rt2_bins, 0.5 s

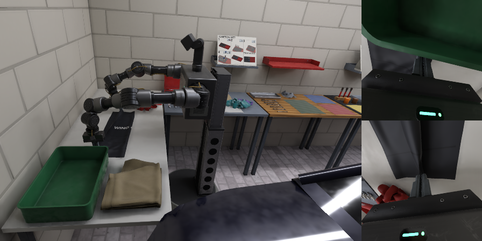R 599 -327 845, -33 0 -94, 94 1 -33, 3. L 660 270 845, -7 0 -100, 100 1 -7, 2. Base. Camera 334 1353 1626, -13 -88 -46, -99 11 7

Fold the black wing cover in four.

0 129 128 126 128 128 128 247 129 129 125 128 128 128 248 128 128 128
